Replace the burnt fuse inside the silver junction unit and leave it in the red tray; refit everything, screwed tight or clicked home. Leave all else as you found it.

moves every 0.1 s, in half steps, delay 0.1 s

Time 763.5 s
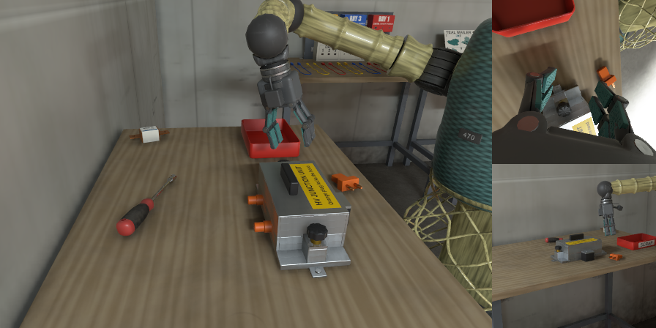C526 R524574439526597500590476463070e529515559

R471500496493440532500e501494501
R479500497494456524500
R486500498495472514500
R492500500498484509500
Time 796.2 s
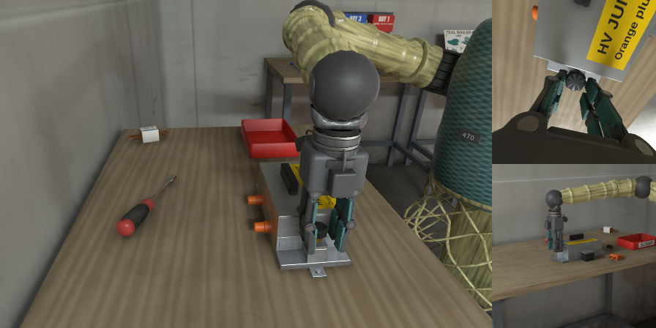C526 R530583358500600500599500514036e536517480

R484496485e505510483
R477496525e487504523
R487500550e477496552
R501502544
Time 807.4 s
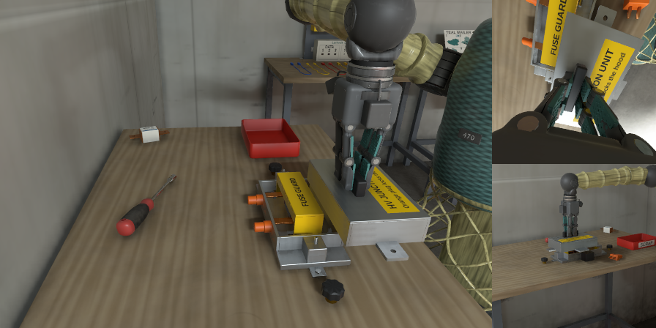C526 R544564373500600500599500514016e535503495

R564538450e514514445
R549562463e506524457
R526574480e497532476
R508572494e491534489
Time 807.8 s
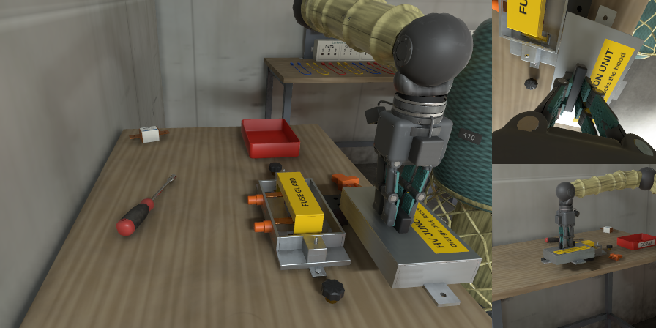C526 R557574363500600500599500514016e539506483

R499554501e490528499
R499532501
R501512501
hold
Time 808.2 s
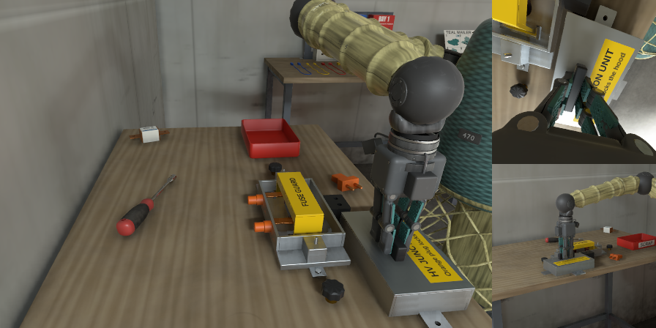C526 R557585362500600500599500514016e537512481

hold
hold
R500502500500500500514
hold
hold
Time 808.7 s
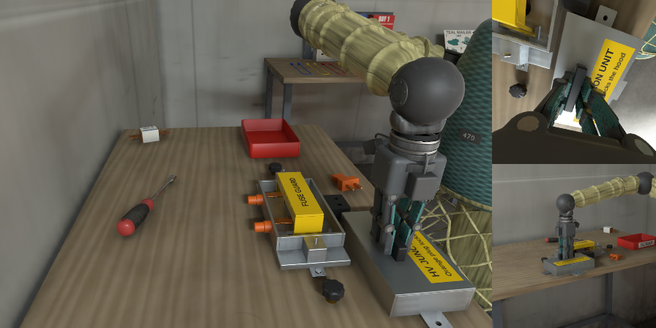C526 R557585362500600500599500514026e537512481

hold
R500486500
R499464501
R488446513e500478518
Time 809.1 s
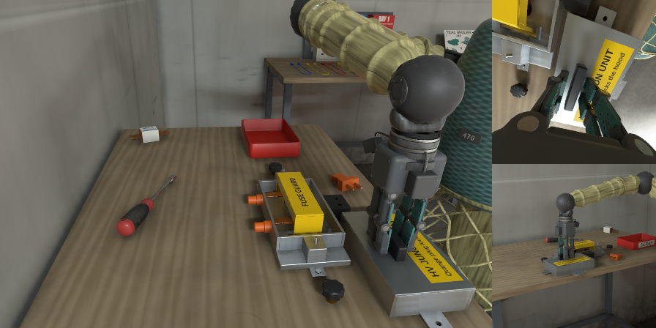C526 R557583362500600500599500514030e537511481

R469440531e492478539
R447452549500500500540e485484556
R434472562500500500540e479492568
R429490567500500500540e477500571
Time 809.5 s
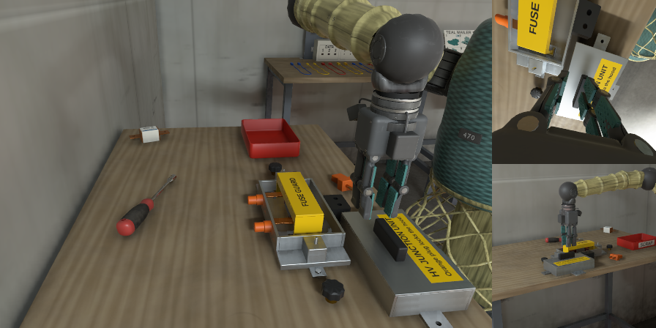C526 R549572370500600500599500514034e536507489

R429498567500500500536e478504569
R428500567e479508568
R428500567e482508565
R439500558e486508555
